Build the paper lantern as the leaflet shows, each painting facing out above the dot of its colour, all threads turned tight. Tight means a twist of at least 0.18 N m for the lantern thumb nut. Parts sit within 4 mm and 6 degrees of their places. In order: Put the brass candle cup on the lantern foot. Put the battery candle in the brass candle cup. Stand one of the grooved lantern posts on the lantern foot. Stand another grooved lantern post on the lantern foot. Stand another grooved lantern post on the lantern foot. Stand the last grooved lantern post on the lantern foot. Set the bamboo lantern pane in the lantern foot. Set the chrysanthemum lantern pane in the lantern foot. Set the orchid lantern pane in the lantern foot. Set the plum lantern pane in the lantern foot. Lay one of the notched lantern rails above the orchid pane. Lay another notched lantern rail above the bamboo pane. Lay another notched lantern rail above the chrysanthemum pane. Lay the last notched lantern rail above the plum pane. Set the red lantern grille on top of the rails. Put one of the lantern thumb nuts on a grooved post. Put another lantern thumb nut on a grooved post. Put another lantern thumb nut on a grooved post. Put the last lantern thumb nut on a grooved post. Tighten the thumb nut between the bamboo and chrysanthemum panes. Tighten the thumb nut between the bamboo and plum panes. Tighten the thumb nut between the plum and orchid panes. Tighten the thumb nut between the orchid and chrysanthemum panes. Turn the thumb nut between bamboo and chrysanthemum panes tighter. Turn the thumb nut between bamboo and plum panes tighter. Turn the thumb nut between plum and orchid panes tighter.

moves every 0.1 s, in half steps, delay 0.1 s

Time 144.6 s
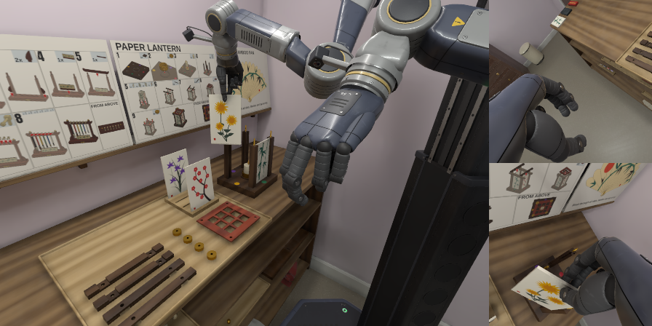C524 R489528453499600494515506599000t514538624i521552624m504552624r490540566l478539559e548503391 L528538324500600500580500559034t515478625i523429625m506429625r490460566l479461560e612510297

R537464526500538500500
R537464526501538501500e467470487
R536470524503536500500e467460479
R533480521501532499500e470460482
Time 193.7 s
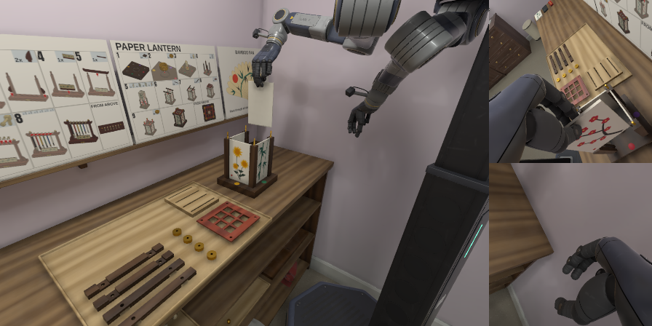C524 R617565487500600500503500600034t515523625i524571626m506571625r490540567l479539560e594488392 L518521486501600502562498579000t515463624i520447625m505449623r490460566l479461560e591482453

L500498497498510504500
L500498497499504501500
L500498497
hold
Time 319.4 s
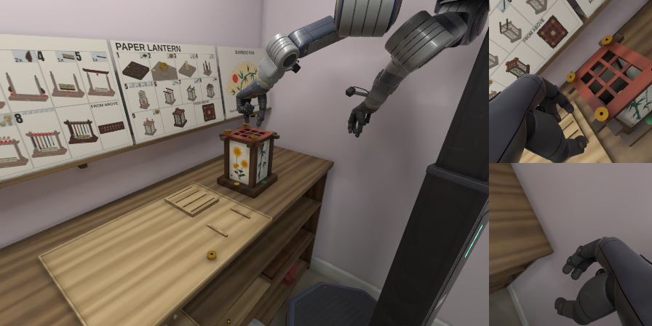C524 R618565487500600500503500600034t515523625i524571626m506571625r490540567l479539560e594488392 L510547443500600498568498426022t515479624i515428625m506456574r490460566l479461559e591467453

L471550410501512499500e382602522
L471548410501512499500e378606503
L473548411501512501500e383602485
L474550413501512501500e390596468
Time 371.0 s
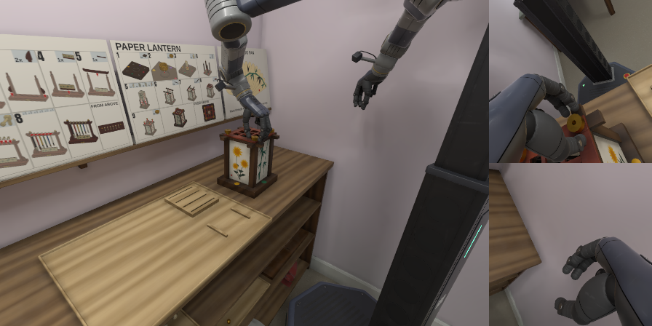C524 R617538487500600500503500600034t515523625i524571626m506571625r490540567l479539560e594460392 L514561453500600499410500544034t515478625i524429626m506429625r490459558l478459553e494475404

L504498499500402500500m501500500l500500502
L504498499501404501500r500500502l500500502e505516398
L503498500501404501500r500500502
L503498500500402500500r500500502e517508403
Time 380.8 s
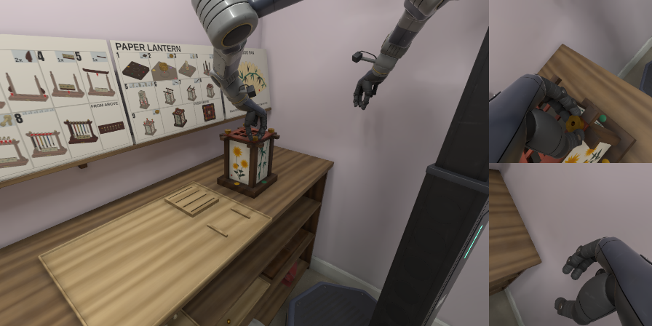C524 R617538486500600500503500600034t515523625i524571626m506571625r490540567l479539560e594461392 L514561453500600500413500451016t516470624i524439626m505438625r490459557l479459551e495479371

L503498500500598500500e488486603
L503500500500598500500r500498499
L504500499500596500500e504480602
L503498497500596500500
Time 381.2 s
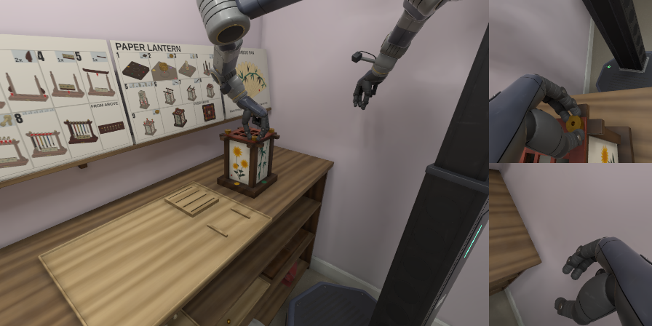C524 R617538487500600500503500600034t515523625i524571626m506571625r490540567l479539560e594461392 L514562453501600500402501522016t516470624i524439626m505438625r490457556l478458551e493477393

L501498499500598503500
L503498500501596501500e516480577
L501498499500586500500t500481493
L503498497499552501500
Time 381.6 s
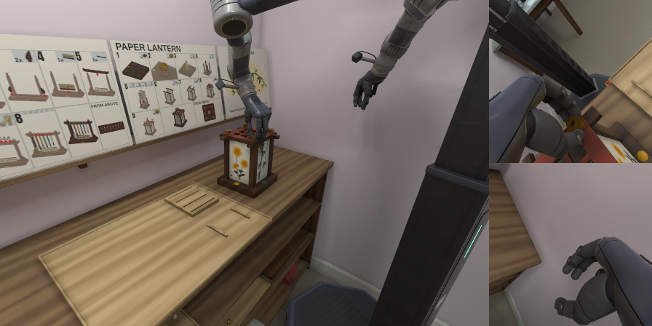C524 R617538487500600500503500600034t515523625i524571626m506571625r490540567l479539560e594461392 L514561453500600500441500581016t516470624i524439626m505438625r490457555l478458550e495473411

L504498499499518501500
hold
hold
L501498499
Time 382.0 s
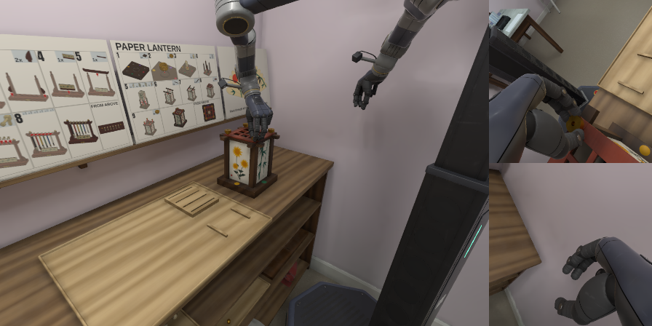C524 R617538487500600500503500600034t515523625i524571626m506571625r490540567l479539560e594460392 L514561453500600499454501589016t516470624i524439626m505438625r490457555l478458550e497472415

Lt499482494
Lt499491498i499505499m500504499
L504498499500498500500t500501500i500499500m500499500
L504498499500490500500t500502500i500498500m500498500
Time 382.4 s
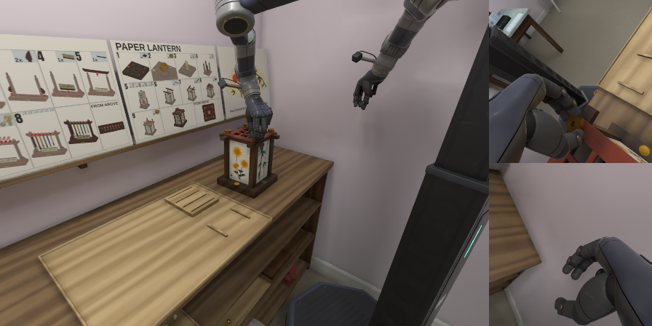C524 R617538487500600500503500600034t515523625i524571626m506571625r490540567l479539560e594460392 L514561453500600499454501589017t515471624i524439626m505438626r490457555l478458550e497472415

L503500500500482500500t500502500i500497500m500497500
L501500499501458501500t500503500i500497500m500497500e491506476
L503498497501426501500t500507500i500491500m500493500r500502502l500501502
L501498499500406500500t500506500i500493500m501494500r500501504l500501503e483516431
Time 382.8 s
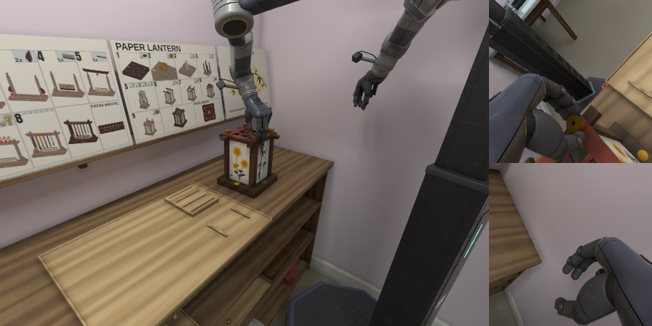C524 R617538487500600500503500600034t515523625i524571626m506571625r490540567l479539560e594460392 L514562453500600500433500574025t515474624i524435626m505434626r490457556l478458550e496473412

L501498499501402499500t500503500r500502507l501502506
L503498497500404500500l500501504e490518409
L504498499500404500500t500499500r500500504
L504498499501402501500r500500502l500500502e503516400
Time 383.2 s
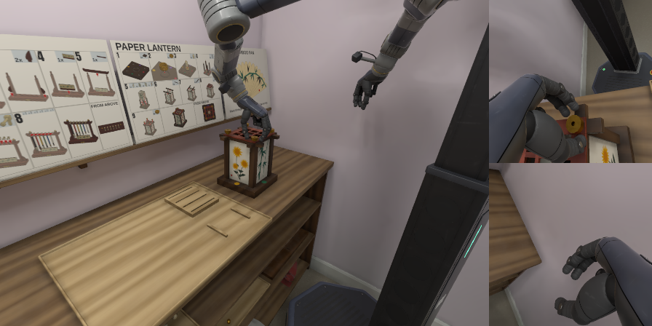C524 R617538486500600500503500600034t515523625i524571626m506571625r490540567l479539560e594460392 L514562453500600499401500510035t515478624i524428626m506429626r490459562l478460556e493477395

L503498500501402501500r500500502
L504500499500404500500r500500502e516508404
L504500499500404500500r500500502l500500502
L503498500500410500500r500501501e515492427
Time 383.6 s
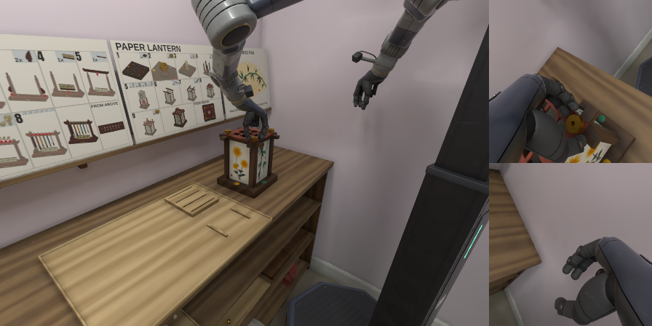C524 R617538487500600500503500600034t515523625i524571626m506571625r490540567l479539560e594461392 L514562453500600499420499440034t515478624i524428626m506429626r490459565l478460558e495479373

L503498500500420500500l501500501
L501498499500428500500e515498457
L504498499501434501500l501501500e536530453
L506498500500436500500e557556453
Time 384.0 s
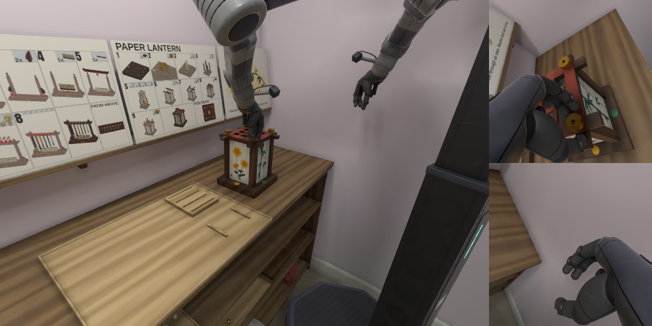C524 R617538487500600500503500600034t515523625i524571626m506571625r490540567l479539560e594461392 L513562453500600499467499406034t515478624i524428626m506429626r490460566l479460559e497478360

L504498502500438500500
L500498500501454501500
L500498500500480503500
hold
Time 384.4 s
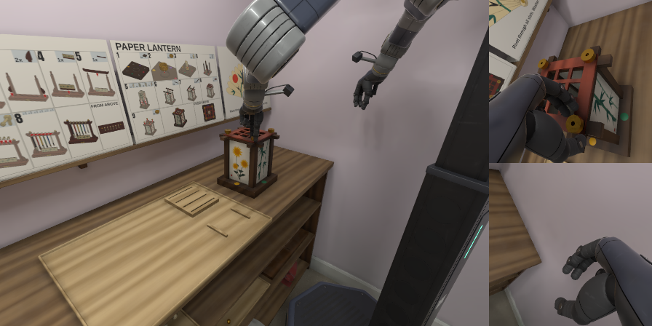C524 R617538486500600500503500600034t515523625i524571626m506571625r490540567l479539560e594461392 L514561453501600500505500400034t515478624i524428626m506429626r490460566l479461559e511491351

hold
Li500504499m500502499
Lt500496500i500507499m500506499
Li500506500m500505500
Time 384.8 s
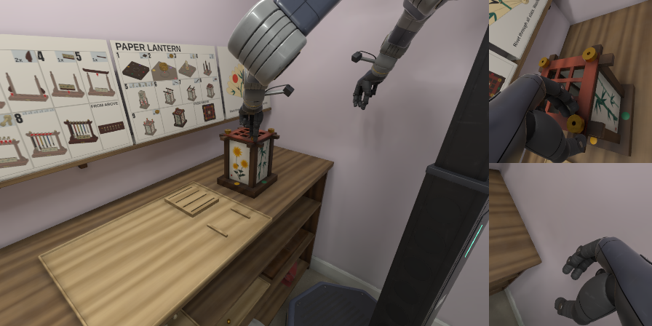C524 R617538487500600500503500600034t515523625i524571626m506571625r490540567l479539560e594461392 L513562453500600500504500400030t515477624i524432625m506431625r490460566l479461559e512492351

Lt500496500i500504500m500504500
Lt499497500i500504500m500504500
Lt499497500i500505500m500505500
Lt500496500i500505500
Lt500499500i499501500m500500499
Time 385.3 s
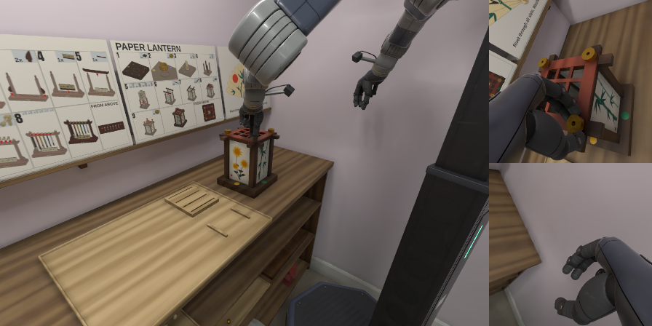C524 R617538487500600500503500600034t515523625i524571626m506571625r490540567l479539560e594461392 L514561453500600500504500400020t515473624i524438626m506437625r490460566l479461559e512492351

Lt501491497i499503498m500503498r500500499l500499499
Lt502483495i498507497m500506497r500500497l500500497
Lt502481494i499509497m500509497
L504498499500512500500t501483495m500508497r500500497l501500497
L504500499500528500500t500488497i499507498m500506498r500500497
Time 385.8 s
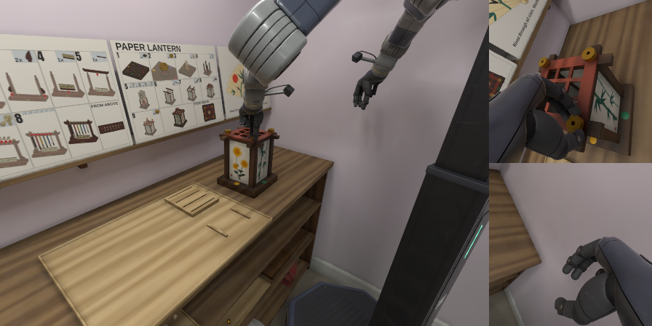C524 R617538487500600500503500600034t515523625i524571626m506571625r490540567l479539560e594461392 L514562453500600500503500400018t516471624i524438625m506437625r490460563l479461557e512492351

L503500500500544500500r500500497l501499498e442448526
L501500499500554500500r500500497l500500498e450456532
L500500500500560500500t501485496i499507498m499507497r500500497l500500498
L501500499500570500500t501483495i498508498m499508497r500499497l500500498
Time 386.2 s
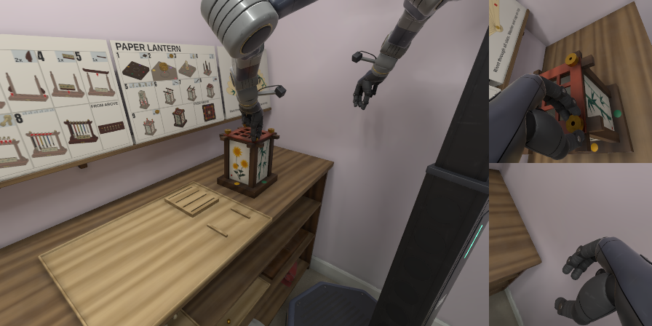C524 R617538487500600500503500600034t515523625i524571626m506571625r490540567l479539560e594461392 L514562453500600499469499405018t515471624i524439625m506438625r491460559l479460554e501482357

L503498500500580500500t501482494i498509497m499509497l500499498
L504498502501588499500
L504500502500596497500r499499499l500499499
L504500499499598499500l500499499e480494597
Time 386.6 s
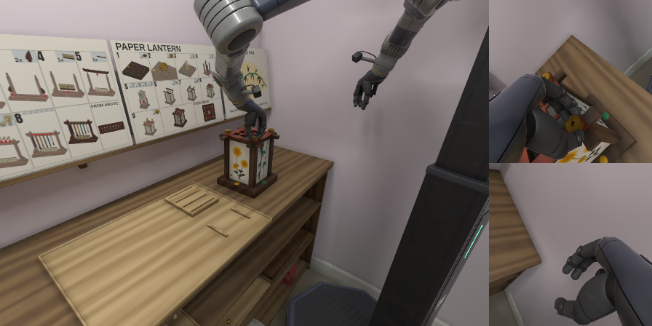C524 R617538487500600500503500600034t515523625i524571626m506571625r490540567l479539560e594461392 L514562453500600500420500440017t516470624i523439625m505438625r491459557l479460552e497481368

L504500499500598500500
L503498500500598500500t500483495r500498499e490482604
L503498500500598500500
L504500499500598500500e504478599
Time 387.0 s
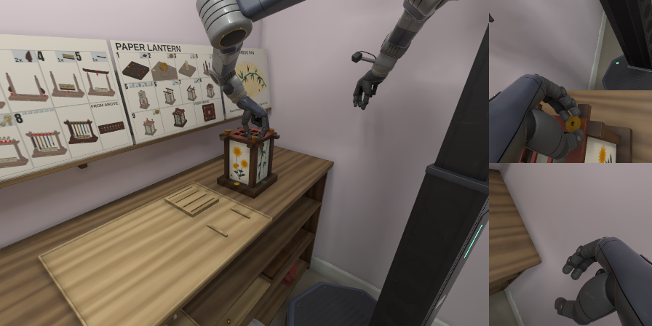C524 R617538487500600500503500600034t515523625i524571626m506571625r490540567l479539560e594461392 L514562453501600500401501511017t516470624i523439625m505438625r490458556l478459551e493479389

L503500497500598500500
L501498499500598503500e515478584
L501498499500596503500
L503498500500578500500
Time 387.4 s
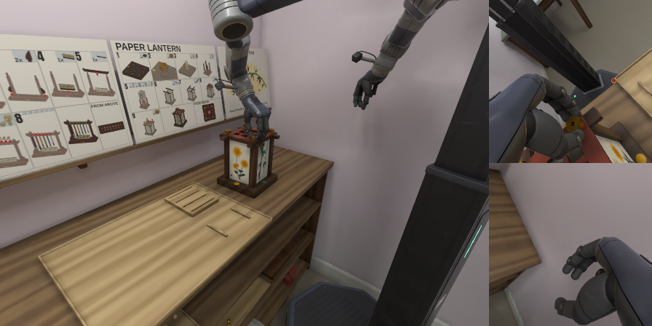C524 R617538487500600500503500600034t515523625i524571626m506571625r490540567l479539560e594461392 L514562453500600500434500575017t515471624i523439625m505438625r490457556l478459551e495475408

L504498499500540500500
Lt499485496i499507498m501507497
Lt499488497i500506499m501506498l500499500
hold
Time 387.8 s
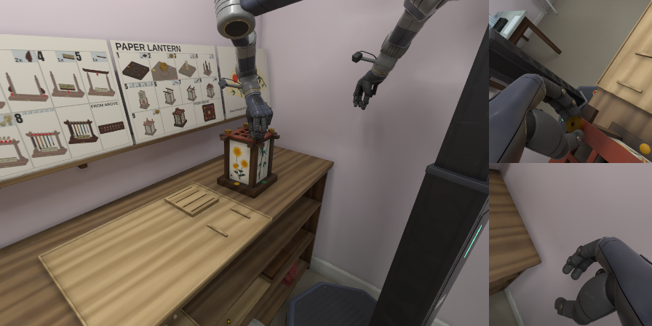C524 R617538487500600500503500600034t515523625i524571626m506571625r490540567l479539560e594460392 L514561453500600500456500590018t515471624i523439625m506438625r490457556l478459551e497473414

Li499505498
hold
Lt500493498i499503499m500503498
Lt500499500i500501501m500501500
L501500499500494500500t500502500i501499500m500499500e500496503
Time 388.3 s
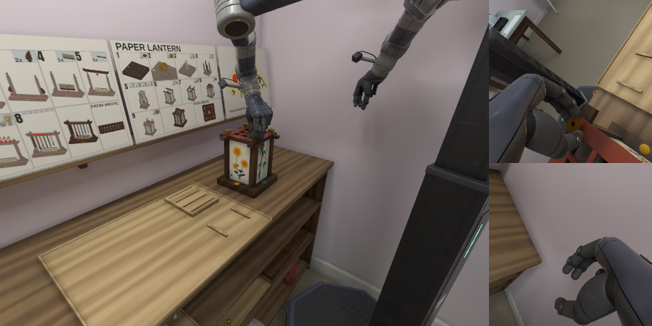C524 R617538487500600500503500600034t515523625i524571626m506571625r490540567l479539560e594460392 L514561453500600500456500590018t514471624i524439625m507437625r490457556l478458551e497473415

L501500499500484500500t500503500i500498500m500498500
L503500500499462501500t500503500i500496500m500496500
L504498499500430500500t500506500i500491500m500492500r500501502l500501501
L503498497500408500500t501504500m500494500r500502504l501502505e483518431
